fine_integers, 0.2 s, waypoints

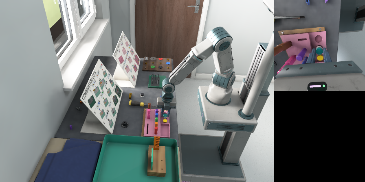R 410 178 44, 1 0 -100, -100 0 -1, 24. Base. Camera 492 1189 1005, 7 -79 -61, -100 -9 0
40990,17786,4400,-22194,22140,-29,2426,0,0,0

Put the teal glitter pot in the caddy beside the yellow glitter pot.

40944,17733,3071,-22204,22134,-48,21,-3,10,-4
